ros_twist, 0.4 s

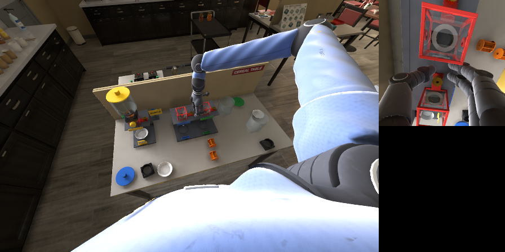R 701 -230 210, 0 1 -100, -99 -11 0, 28, tips 0 -26 177, 15 24 178, -15 24 178. Base. Head -15 56. Camera 126 -27 926, 54 -14 -83, -26 -97 0

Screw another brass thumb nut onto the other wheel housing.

twist: {linear: {x: 0.037, y: 0.116, z: 0.001}, angular: {x: -0.01, y: 0.00, z: 0.09}}
gripper: {position: 0.027}
thumb: {thumb_x: 0.000, thumb_y: -0.004, thumb_z: 0.000}
index: {index_x: 0.000, index_y: 0.000, index_z: 0.000}
middle: {middle_x: 0.000, middle_y: 0.000, middle_z: 0.000}
cmd_vel: {linear: {x: -0.001, y: -0.001}, angular: {z: -0.006}}
head: {pan: 0.00, tilt: 0.00}
